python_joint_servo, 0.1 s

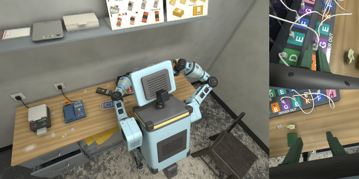R joints 152 71 -93 120 103 -99 50, 432 -345 1104, 27 1 -96, 0 -100 -2, 56. L joints 109 0 -82 51 108 -55 -48, 628 -141 918, 5 -71 -70, -100 -4 -3, 10. Torso joints 387. Base. Camera -237 408 2036, 54 -30 -78, -41 -91 6
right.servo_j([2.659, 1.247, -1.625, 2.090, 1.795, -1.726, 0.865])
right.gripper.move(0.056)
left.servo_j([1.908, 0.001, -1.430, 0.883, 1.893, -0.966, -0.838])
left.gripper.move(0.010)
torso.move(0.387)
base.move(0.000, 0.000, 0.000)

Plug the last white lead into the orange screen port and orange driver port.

right.servo_j([2.659, 1.248, -1.624, 2.090, 1.795, -1.727, 0.865])
left.servo_j([1.850, 0.034, -1.411, 0.896, 1.901, -0.982, -0.896])
left.gripper.move(0.000)
